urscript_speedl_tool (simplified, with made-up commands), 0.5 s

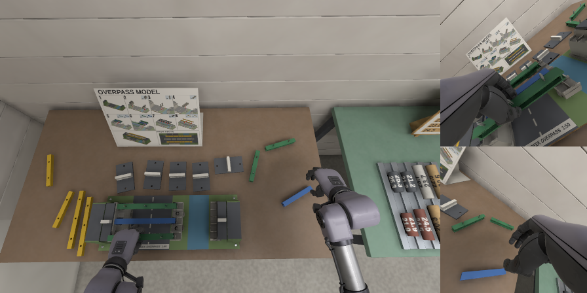R 330 726 135, 0 100 0, 0 0 100, 33, tips 15 23 124, 23 71 126, 5 71 125, -11 40 66, -27 38 59. L -288 800 -42, 0 99 11, -2 11 -99, 7, tips 15 -35 124, 21 -58 125, 5 -55 125, -12 -43 56, -28 -40 51. Base. Head 0 69. Camera 935, 0 93 36, 100 0 0

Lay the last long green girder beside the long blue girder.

right: speedl(in_tool([0.000, 0.000, 0.000, 0.00, 0.00, 0.00]), a=5)
right: rq_move(168)
right: set_thumb([0.000, 0.000, 0.000])
right: set_index([0.000, 0.000, 0.000])
right: set_middle([0.000, 0.000, 0.000])
right: set_ring([0.000, 0.000, 0.000])
right: set_little([0.000, 0.000, 0.000])
left: speedl(in_tool([-0.003, 0.002, 0.043, 0.00, 0.00, 0.02]), a=5)
left: rq_move(255)
left: set_thumb([0.000, 0.000, 0.000])
left: set_index([0.000, 0.000, 0.000])
left: set_middle([0.000, 0.000, 0.000])
left: set_ring([0.000, 0.000, 0.000])
left: set_little([0.000, 0.000, 0.000])
set_base([0.000, 0.000, 0.000])
set_head([0.00, 0.00])
